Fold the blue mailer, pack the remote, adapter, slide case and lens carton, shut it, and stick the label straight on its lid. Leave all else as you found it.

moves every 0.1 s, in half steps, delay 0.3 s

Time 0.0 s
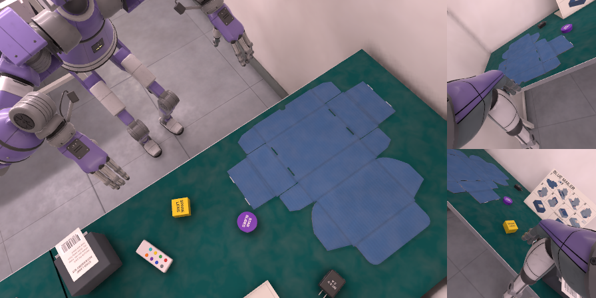C567 R404671311500600500575500433096t515488623i521606624m504606625r487607622e322662317 L486673401500600500425500567096t515512623i521394624m504394625r488393622e479658484

hold
R500496500 L500496500
R500486500e505496502 L500486500e499498494
R498472501e506486503 L500472500e497492490
R498462501e506476503 L498462501e495482491
R500452500e511470503 L498454501e496474489
R500444500e514464501 L500444500499500498500e497468486
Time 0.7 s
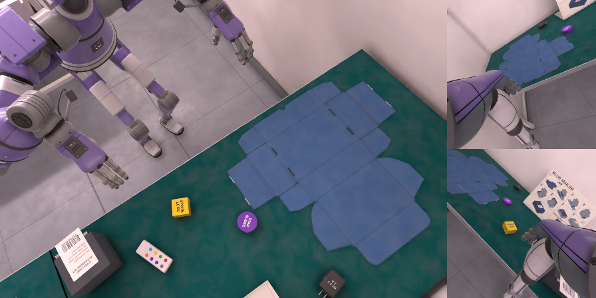C567 R404669311500600500575500433096t515488623i521606624m504606625r487607622e323661317 L486670401500600500425500567096t515512623i521394624m504394625r488393622e479658483

R500454500499500498500e508466502 L502454499e497470490
R500466500e502472503 L500466500e497472495
R503468501e505472504 L500466500e495474496
R501460502e506466503 L500458500e496468493
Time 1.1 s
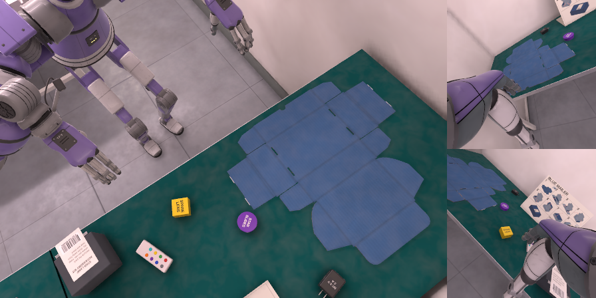C567 R404659312500600500575500433096t515488623i521606624m504606625r487607622e325655318 L486660401501600499425501567096t515512623i521394624m504394625r488393622e478653480

R500458500e504462503 L500458500e495466496
R499460498e504464503 L500462500e495468496
R500460500e506466503 L500462500e495468496
R500460500e505464504 L500460500e495466496
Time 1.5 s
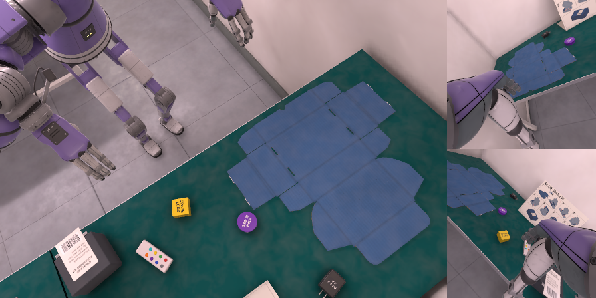C567 R404650312501600499575499434096t515488623i521606624m504606625r487607622e326648318 L486651401501600499425501567096t515512623i521394624m504394625r488393622e478646479

R500462500e502464503 L500462500e495466496
R500460500e505464504 L500460500e495466496
R500460500e505464504 L500460500e494466494
R500462500e503464505 L500462500e493468495
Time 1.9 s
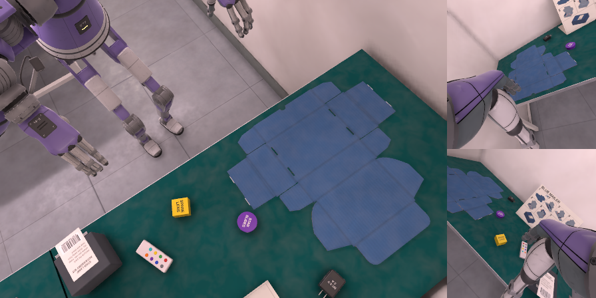C567 R404641312501600499575499433096t515488623i521606624m504606625r487607622e327640319 L486642401501600499425501567096t515512623i521394624m504394625r488393622e477639478

R500472500e499468507 L500470500e492472498
R502486499501500502500e498478508 L502486499501500502500e491482500
R502496499e501492506 L502496499e495496498
hold
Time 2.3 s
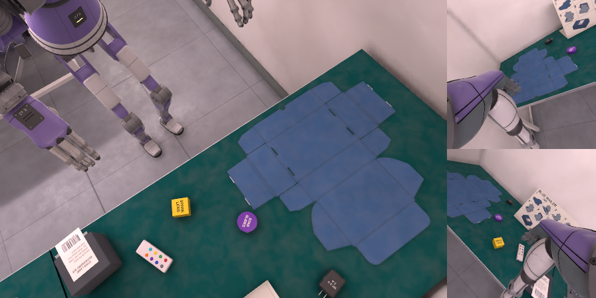C567 R404632312501600499575499434096t515488623i521606624m504606625r487607622e327632320 L486634401501600499425501567096t515512623i521394624m504394625r488393622e476631477

hold
hold
hold
hold
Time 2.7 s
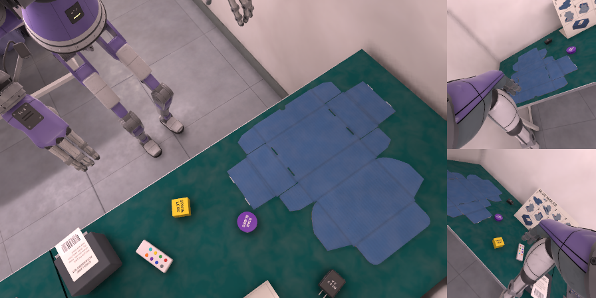C567 R404632311500600500575500434096t515488623i521606624m504606625r487607622e327630321 L486633401500600500425500567096t515512623i521394624m504394625r488393622e474630477

R500500500 L499500498 B505503498
B513508496
B523514493
B531519490
B539524487
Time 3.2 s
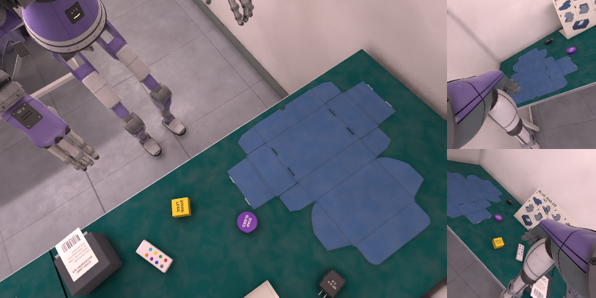C567 R404632311501600500575499433096t515488623i521606624m504606625r487607622e328630321 L486633400500600500425500567096t515512623i521394624m504394625r488393622e475630476

B544527485
B549530484
B553532483
B556534482
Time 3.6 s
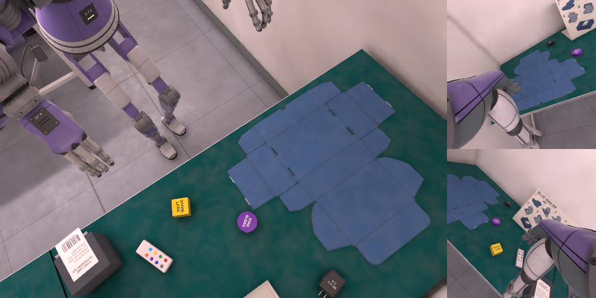C567 R415632307501600500573499431096t515488623i521606624m504606625r487607622e339630319 L500633394500600500427500569096t515512623i521394624m504394625r488393622e491630470

B558535481
B557535481
B555533482
B551531483
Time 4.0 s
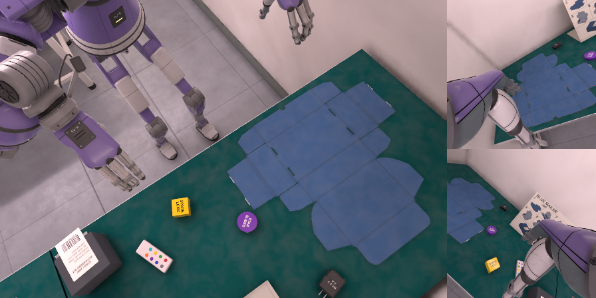C567 R435632299500600500569499428096t515488623i521606624m504606625r487607622e359630315 L523633381500600500431500573096t515512623i521394624m504394625r488393622e518630458

B548529484
B542525486
B536522488
L498498501 B527517491
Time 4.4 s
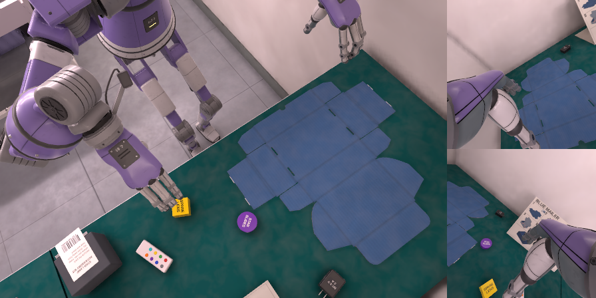C567 R455632289500600500565500424096t515488623i521606624m504606625r487607622e380630309 L548633366500600500435500576096t515512623i521394624m504394625r488393622e547630443

B519512493
B510506496
hold
hold
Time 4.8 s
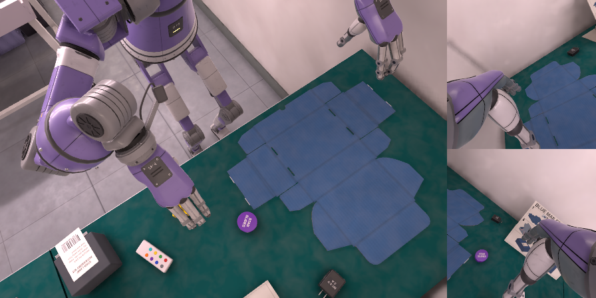C567 R467632282500600500562500422096t515488623i521606624m504606625r487607622e393630305 L562633356500600500438500578096t515512623i521394624m504394625r488393622e565630433

hold
hold
hold
hold
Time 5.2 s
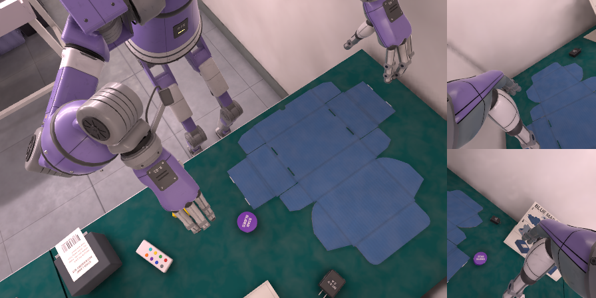C567 R469632281500600500561500421096t515488623i521606624m504606625r487607622e395630304 L565633354500600500439500579096t515512623i521394624m504394625r488393622e568630431

hold
hold
Li499500500m500505500r500501500
Li497500500m500529496r500518501
Li496500500m501553477r501548490
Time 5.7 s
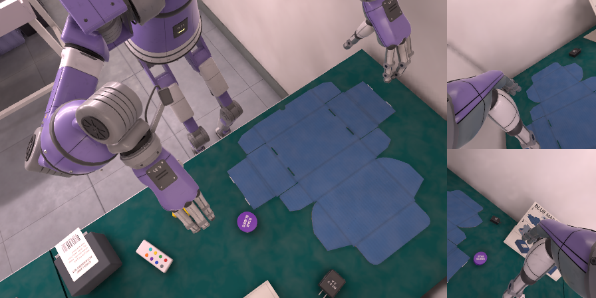C567 R469632281500600500561500421096t515488623i521606624m504606625r487607622e395630304 L565633354500600500439500579096t515512623i521394624m504394625r488393622e568630431

Li496500500m502552460r502562461
Li497500500m502530456r502542450
Lr502516458
Lm500501489
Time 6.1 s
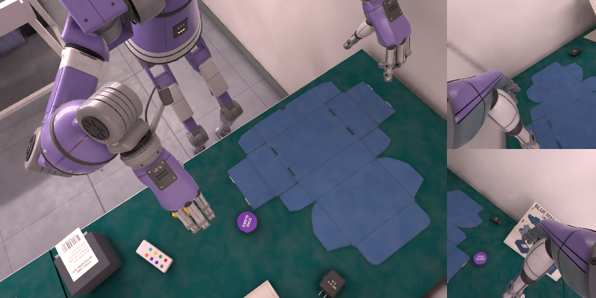C567 R469632281500600500561500421096t515488623i521606624m504606625r487607622e395630304 L565633354500600500439500579081t515512623i518395624m505438611r488431617e568630431

Lm500500497
hold
Ri499500500m500495500r500499500
Ri497500500m500471496r500482501
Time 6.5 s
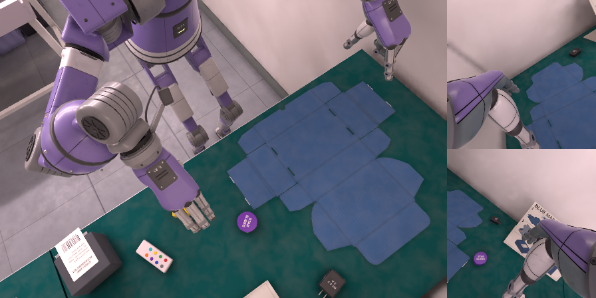C567 R469632281500600500561500421096t515488623i521606624m504606625r487607622e395630304 L565633354500600500439500579072t515512623i515396624m506456575r490460568e568630431

Ri495500500m501447477r501452490
Rm502448460r502438461
Ri497500500m502470456r502458450
Rr502484463
Rm500499489r501498481
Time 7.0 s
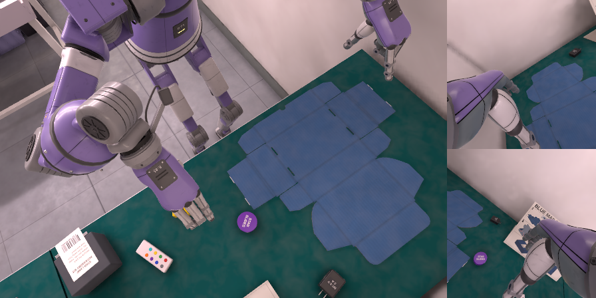C567 R469632281500600500561500421087t515488623i518605624m504574619r488583622e395630304 L565633354500600500439500579072t515512623i515396624m506456575r490460566e568630431

Rm500500497r500500492
R503502501t500502500i500496501 L500502500t500498501i500502501
R515520506501498502500t500502501i500493502r500500498e497496499 L497514495503510501500t500493501i500508501e502496508
R529540511502494503500t500504501i500497501 L496528489506522499500t500488501i500512501e504494519
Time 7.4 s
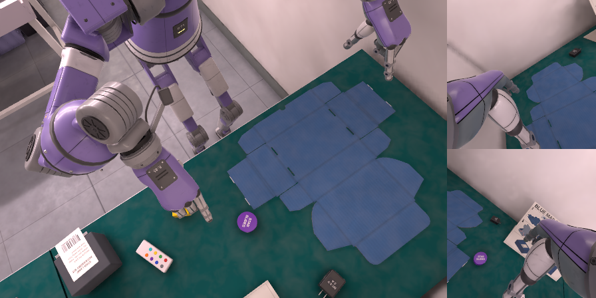C567 R469632281500600500561500421072t515488623i515605624m506544575r490540571e395630304 L565633354500600500439500579072t515512623i515396624m506456575r490460566e568630431

R543560515503492505500 L496542484509532500500t500486501i500513500e501502513
R556576519503490505500e530530501 L493552479509540500500i500511500
R565590523504490507500e538538502 L493562474512548500500i500512500
R569596526504488507500 L490566474512552500500t500497498i500512500
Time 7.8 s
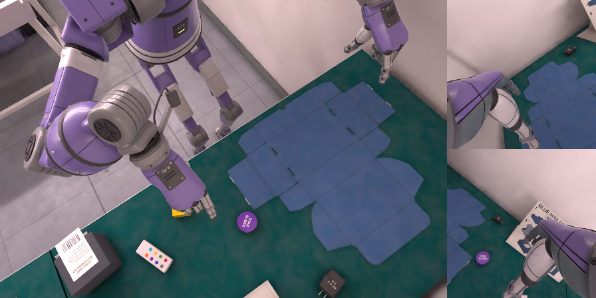C567 R471635282499600500562501422068t515490623i515600625m506544575r490540566e395630304 L565635353500600502443499582065t515509624i515402626m506456574r490460566e568629432

R570598527504488507500 L490568474512550500500t500492499i500511500
R572596526504488507500 L490568474512552498500t500489500i500505500
R571596525504488507500 L490568474512552498500t500488500i500504500e487528468
R569600526503488505500 L489570472512552500500t500499500
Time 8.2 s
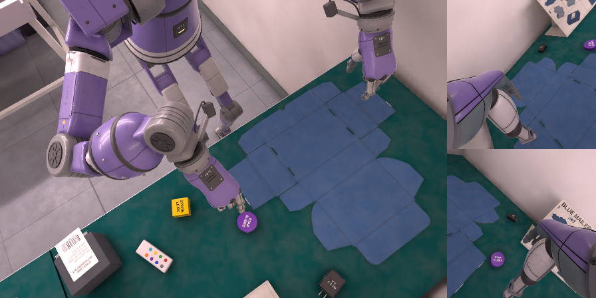C567 R484652286494600503568506427066t515492624i515601625m506544575r490540566e404638305 L564647348502600510472491596044t515496625i515418626m506456574r490460566e567633431

R560598522501490506500 L488568475512552500500t500489499i501515497m500500498r500499498
R551600517499492507500 L488568475512554498500t500498500i500501500m500501500r499500500
R533592507498494505500 L490568474512552498500t499496500i499497500m500500501
R518580499497498504500 L490566474513550499500i499493501m500500501r500500501
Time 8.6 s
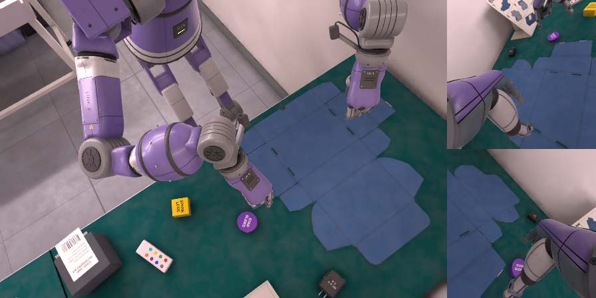C567 R501676293487599505574513434065t515492624i515601625m506544575r490540566e416648308 L561664342508598518515481597027t515484624i516427626m506456574r490460566e565639425

R508562498497500504500 L490572478511544499500t500499500
R503542498497500502500 L491576484506534499500
R502524499 L495576491504520500500
L498570497502508499500
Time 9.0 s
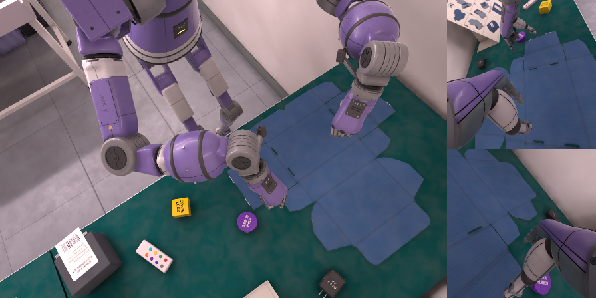C567 R508696295482598504576517438065t515492624i515601625m506544575r490540566e424655313 L559679336517596523551471581023t515480624i515428625m506456575r490460566e561642414

L500558500
L500540500
L500520500
L502508499
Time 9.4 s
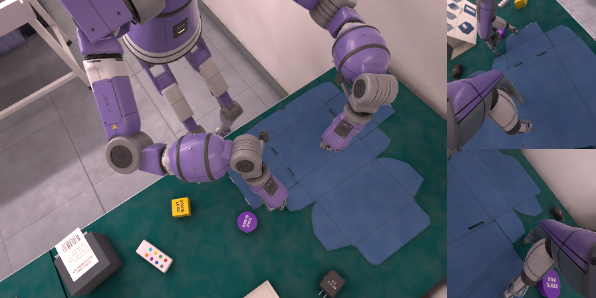C567 R509702295481598502576516438065t515492624i515600625m506544575r490540566e425657315 L558695334521595524564468570022t515479624i515428625m506456574r490460566e557646410

Ri501502499
hold
L500502500
R503504505 L499510503
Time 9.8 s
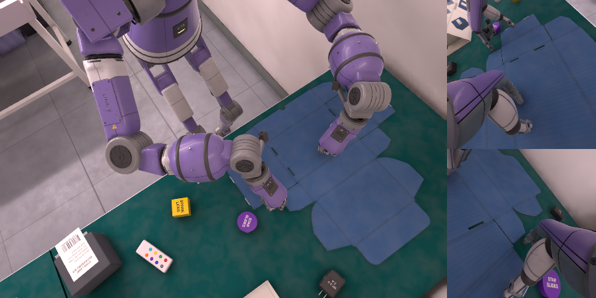C567 R509702295481598502576516438065t515492624i515600625m506544575r490540566e424657315 L558701334521595523564468570022t515479624i515428625m506456574r490460566e556649410

R510504513 L500518504
R517504518503500501500 L501518506i499498501
R522504515503500498500 L502518508i499496501
R514506508511502487500 Li500495502
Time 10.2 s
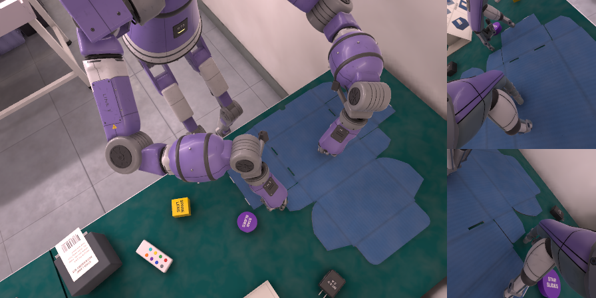C567 R509702295482598502576516437065t515492624i515601625m506544575r490540566e425657315 L558701334521595523564469570022t515479624i515429625m506457574r490460566e556649410

R505506504519500476500 Li500494502
R498506501522500469500i506502500 Li500492502
R498506501524502469500i507500501
R499506503524502469500i508499501 Li500490501
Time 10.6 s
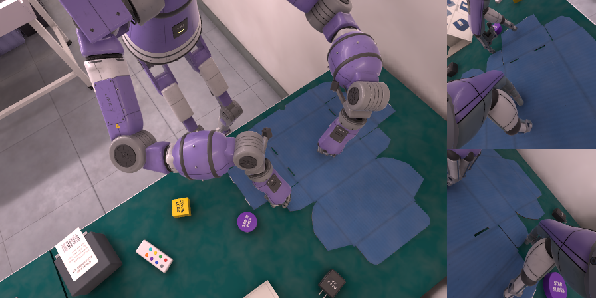C567 R512702298486599505576514436065t515492624i511600624m506544575r490540566e425658316 L558701334521595522564470570020t515479624i515432624m506457574r490460566e555649410

R499506503525502468500i508497502 Li500489501
R502506503527502467500i508496502
R502506503524500469500i508495502 Li499488502
R504504507520500475500i508494502 Li499487502
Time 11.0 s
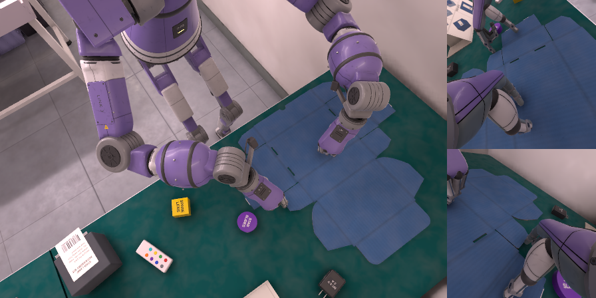C567 R511703297509598520576506436065t515492624i512600624m506544575r490540566e415662318 L558701334521595522564470571020t515479624i515432625m506457574r490460566e556649411

R504500507515500482500i508494502 Li499486502
R505494509i507493502 Li499485502
R508488510i507493502 Li499484502
R511480512500494496500i506493502 Li498483502
